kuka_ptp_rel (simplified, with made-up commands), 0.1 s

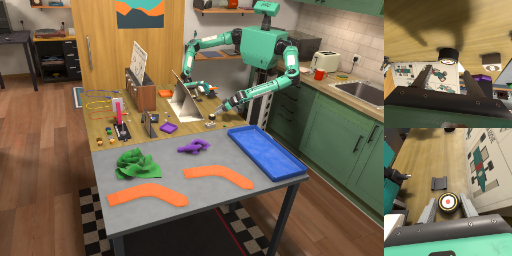R joints 63 53 -93 85 -46 33 -79, 629 -223 18, 24 75 -61, 95 -30 0, 53. L joints 74 35 -99 71 117 -24 -44, 771 129 64, 42 -63 -65, 84 54 2, 71. Torso joints 711. Base. Camera 2180 1169 954, -64 -57 -51, -69 72 6

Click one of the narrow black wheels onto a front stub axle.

R: PTP_REL {A1 -0.03, A2 0.00, A3 0.01, A4 0.06, A5 0.02, A6 -0.03, A7 0.04}
R: GRIP(34.8)
